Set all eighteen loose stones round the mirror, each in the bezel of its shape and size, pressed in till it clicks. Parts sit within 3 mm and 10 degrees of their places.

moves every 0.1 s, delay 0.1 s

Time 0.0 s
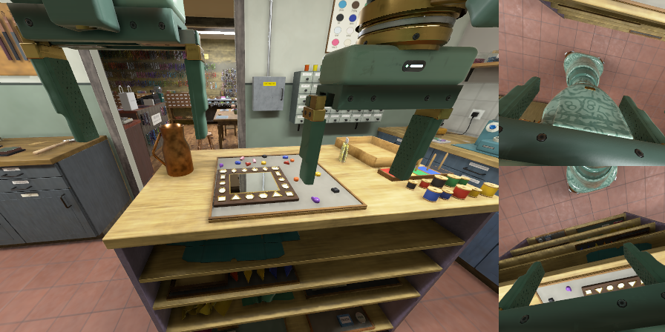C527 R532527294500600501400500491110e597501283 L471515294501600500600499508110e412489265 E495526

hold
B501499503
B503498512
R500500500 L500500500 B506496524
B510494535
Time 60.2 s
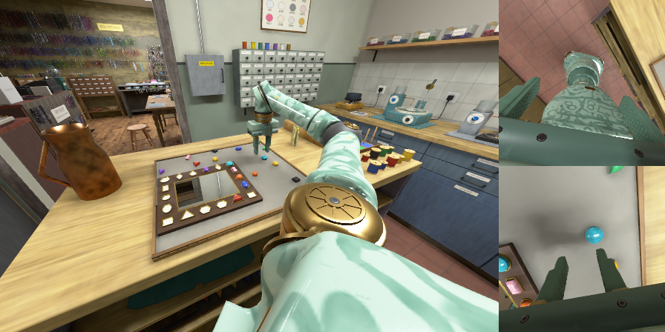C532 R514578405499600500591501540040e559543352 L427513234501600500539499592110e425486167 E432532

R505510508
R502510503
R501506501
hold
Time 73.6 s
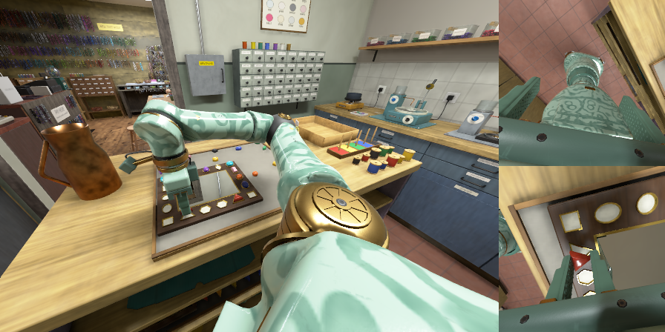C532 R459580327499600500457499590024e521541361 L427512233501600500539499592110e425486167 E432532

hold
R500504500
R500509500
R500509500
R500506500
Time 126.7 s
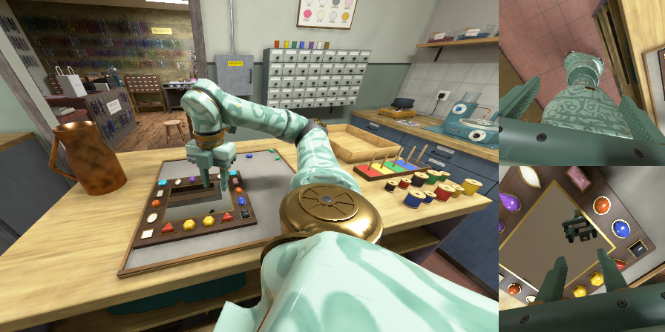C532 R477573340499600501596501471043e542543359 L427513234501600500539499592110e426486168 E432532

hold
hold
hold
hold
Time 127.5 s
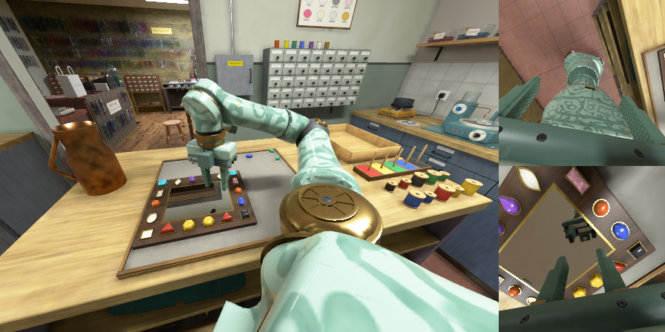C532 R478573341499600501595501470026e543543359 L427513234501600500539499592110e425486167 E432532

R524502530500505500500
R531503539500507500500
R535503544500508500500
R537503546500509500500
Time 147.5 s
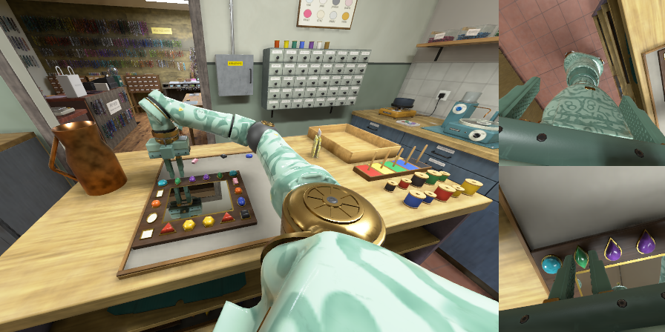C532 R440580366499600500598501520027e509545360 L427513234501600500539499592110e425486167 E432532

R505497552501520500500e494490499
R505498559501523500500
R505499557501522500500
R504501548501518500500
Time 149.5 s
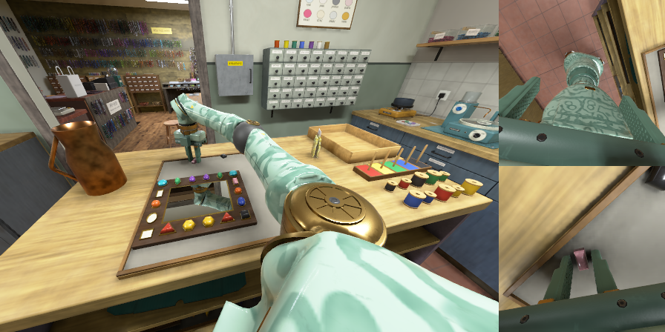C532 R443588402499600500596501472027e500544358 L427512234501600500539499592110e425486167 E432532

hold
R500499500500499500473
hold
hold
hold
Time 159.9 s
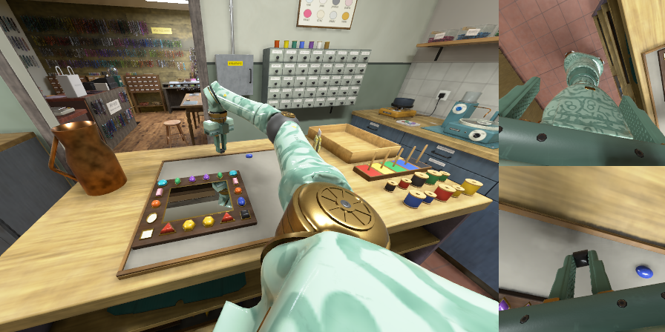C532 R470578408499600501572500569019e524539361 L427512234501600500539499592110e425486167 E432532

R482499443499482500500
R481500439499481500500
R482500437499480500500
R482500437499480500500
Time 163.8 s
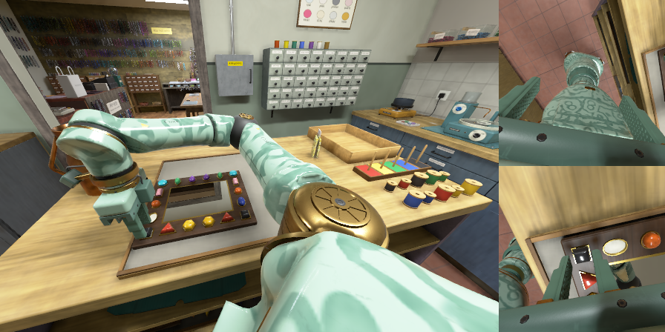C532 R440581313499600500476500597029e496540357 L427513234501600500539499592110e425486167 E432532

hold
R500499500500500500471
hold
hold
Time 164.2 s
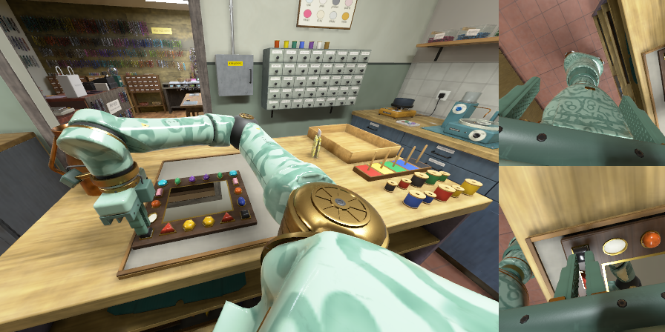C532 R440581313499600500476500597000e496539357 L427513234501600500539499592110e425486167 E432532

hold
R500501499
R500502499
R500506500
R501512500
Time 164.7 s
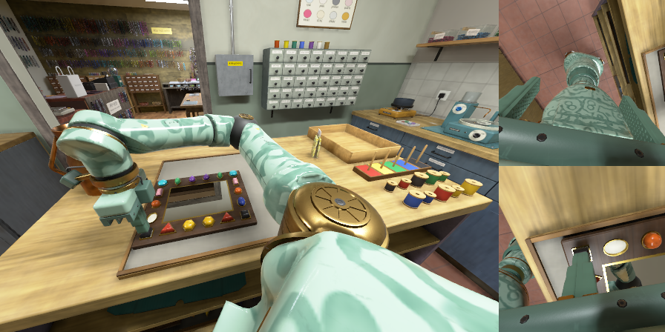C532 R439581312499600500476500597000e495540356 L427513234501600500539499592110e425486167 E432532

R501513500
R501514500
R501511500
R501505500
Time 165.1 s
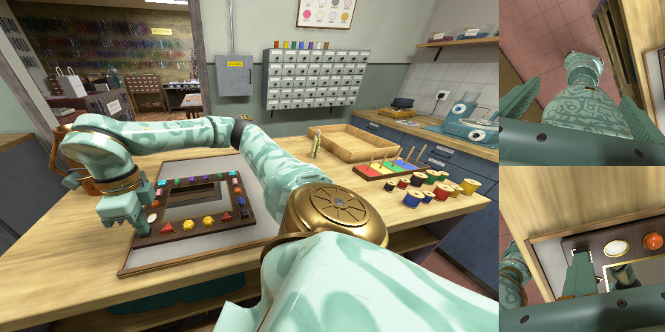C532 R439582313498600500476499597000e495541357 L426513234501600500539499592110e425487168 E432532

R501502500
R500501500
hold
hold
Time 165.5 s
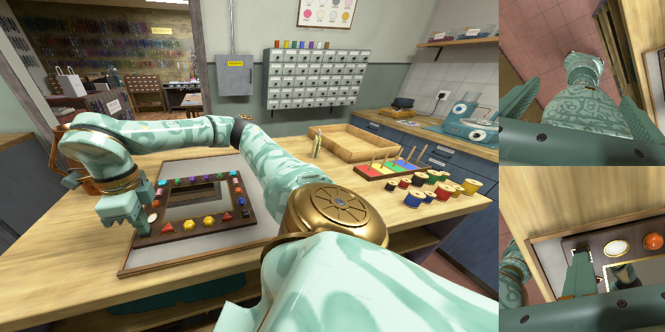C532 R439582313499600500476500597000e495540357 L427513234501600500539499592110e425487167 E432532

hold
R504495505500500500533
R508489512
R514487524500501500500
R520491534
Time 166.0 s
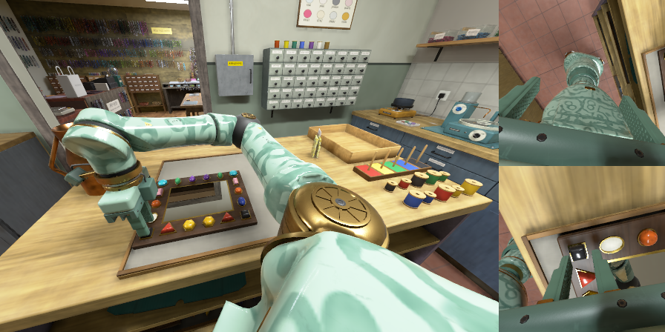C532 R441580315499600500476500597033e498539357 L427513234501600500539499592110e425486167 E432532

R527496544500502500500
R531499551
R532500554501502500500
R532499554501502500500
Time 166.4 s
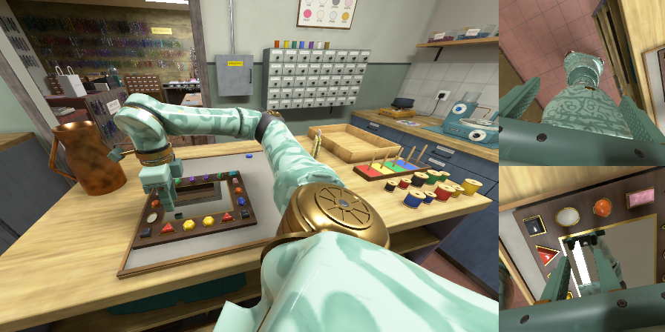C532 R451578332499600500478500598033e516539361 L427513234501600500539499592110e425486167 E432532

R532499554501502499500
R532499554501502499500
R532500555
R533500554500502500500
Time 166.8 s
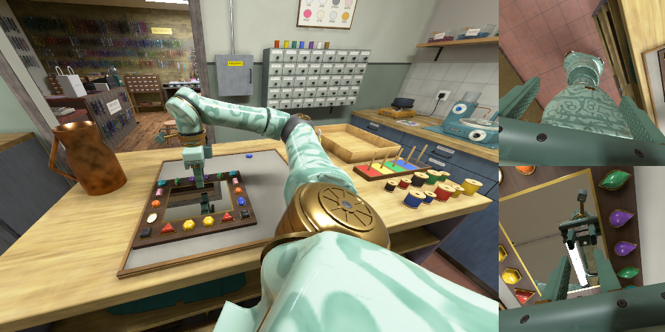C532 R465578355499600500481500598033e535541361 L427513234501600500539499592110e425487167 E432532

R533499554500502500500
R532499555501502500500
R531499555501502499500
R532500554501502499500
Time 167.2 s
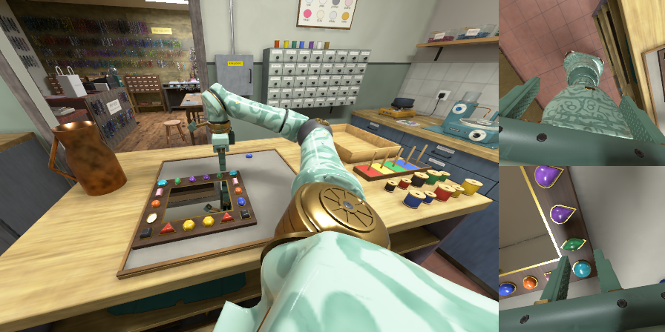C532 R478578377498600499484500599033e545543358 L427513234501600500539499592110e425487167 E432532

R532500554501502499500
R532499554501502500500
R528499548
R523500541501501499500
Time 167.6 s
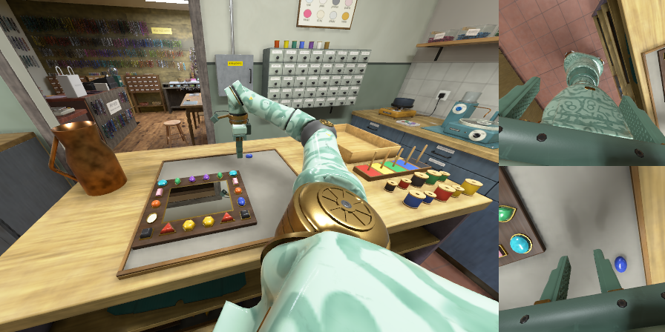C532 R492578400499600499487501599033e547544358 L427513234501600500539499592110e425487167 E432532

R515504528502501499500
R509509517
R505511508
R502509504
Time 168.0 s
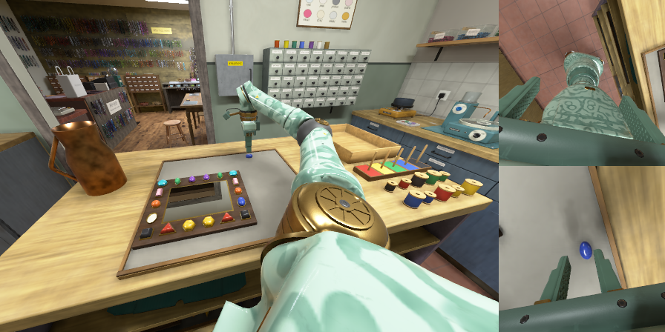C532 R499580412499600500488500599033e544543359 L427513234501600500539499592110e425486167 E432532

R500505501
hold
hold
hold
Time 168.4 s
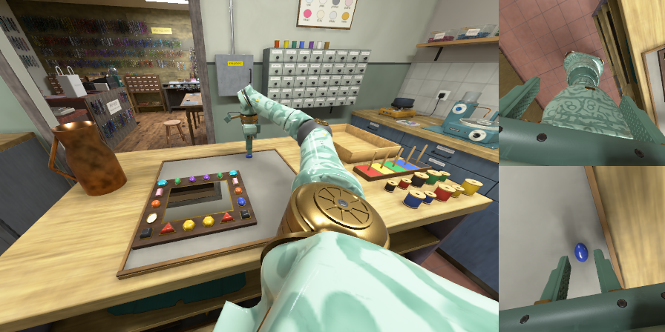C532 R500582413499600501488499599033e544544358 L427513234501600500539499592110e425486167 E432532

R501507500
R501513500
R501513500
R501509499
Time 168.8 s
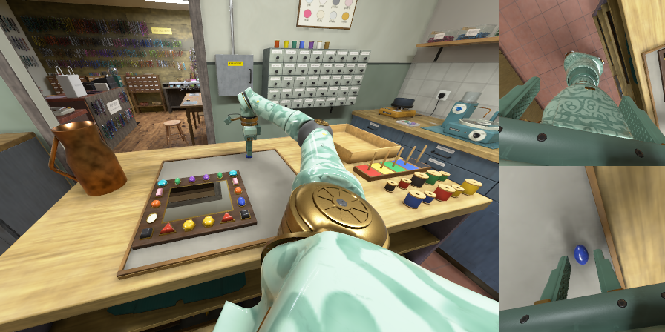C532 R500585413499600501488499599033e545544358 L427513234501600500539499592110e425486167 E432532

R500505499
hold
hold
hold
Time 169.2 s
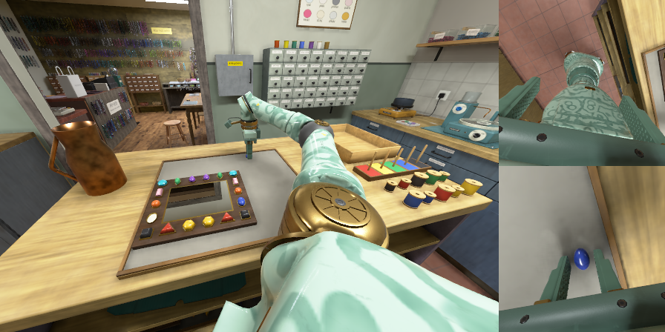C532 R500588413499600501488499599033e546544358 L427513234501600500539499592110e425486167 E432532

R500499500500500500467
hold
hold
hold
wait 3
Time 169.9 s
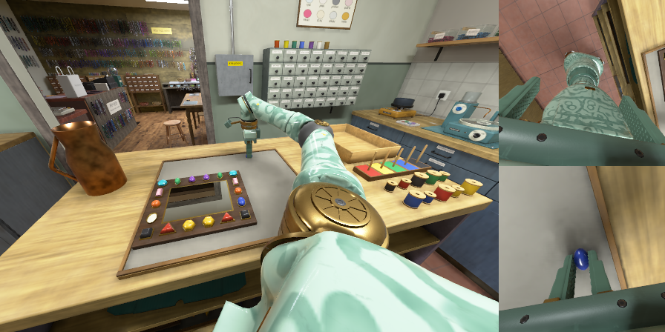C532 R500588413499600501488499599018e545544358 L427513234501600500539499592110e425486167 E432532

hold
R501498499
R500496499
R498488496500501500500
R494476492500504500500
R488473483500508500500
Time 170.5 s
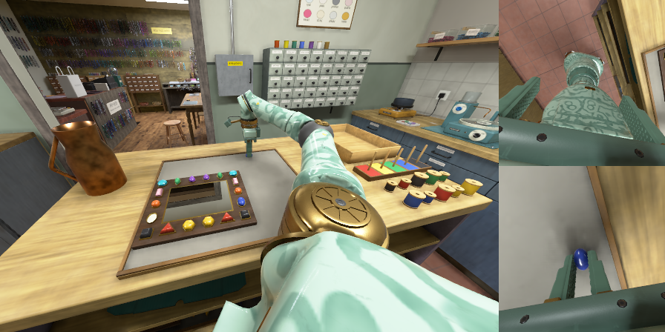C532 R499586413499600501488499599018e545544358 L427513234501600500539499592110e425486167 E432532

R480481472500513500500
R473491460499518500500
R467498452499522500500
R464500447499524501500
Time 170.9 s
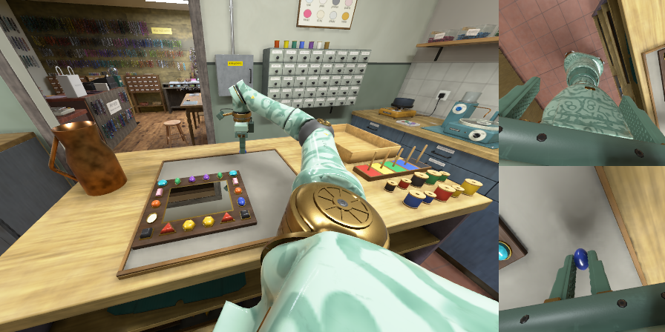C532 R492578402500600501506499600018e546543358 L427513234501600500539499592110e425486167 E432532

R462500445499525501500
R462500445499526501500
R462501445499526500500e480495505 Le500500501
R462500445499525500500
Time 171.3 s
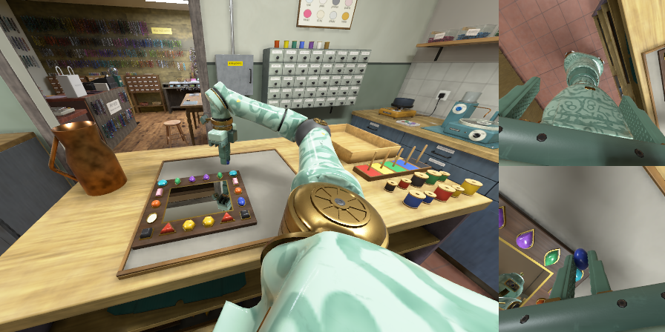C532 R476578380499600501541499591018e542543359 L427513234501600500539499592110e425486167 E432532

R462499445499525500500
R462501444499525501500
R462500444499525501500
R462500444499525500500
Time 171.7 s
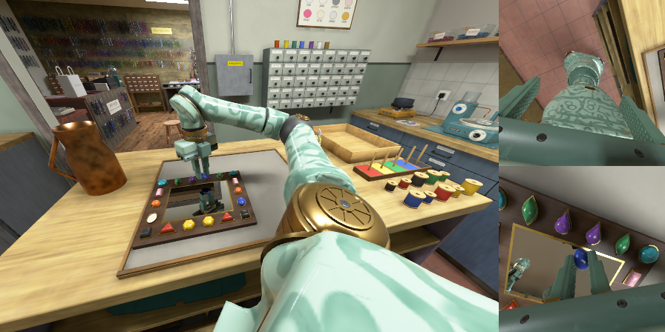C532 R458578355499600501574500567018e526541361 L427512234501600500539499592110e425486167 E432532

R461500445499525500500
R464501448499524501500
R468500454499521501500
R476500464499516500500
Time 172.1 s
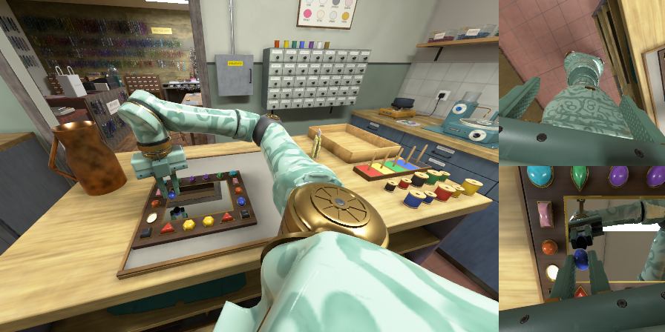C532 R445578336499600501591500541018e510541360 L427513234501600500539499592110e425486167 E432532

R485500477499511500500
R492502488500506501500
R497506494
R499507497
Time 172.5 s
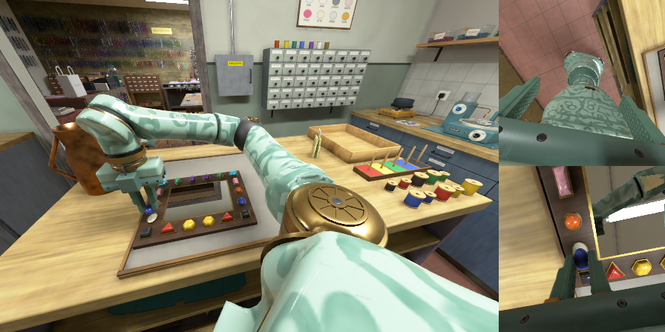C532 R437578325499600500597501525018e499542358 L427513234501600500539499592110e425486167 E432532

R500504499
hold
hold
hold
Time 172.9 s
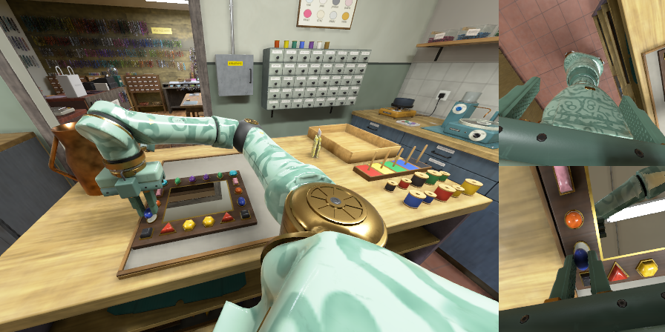C532 R437580324499600501597501525018e498543358 L427512234501600500539499592110e425486167 E432532

R500505501
R501511501
R501511500
R501506500
hold
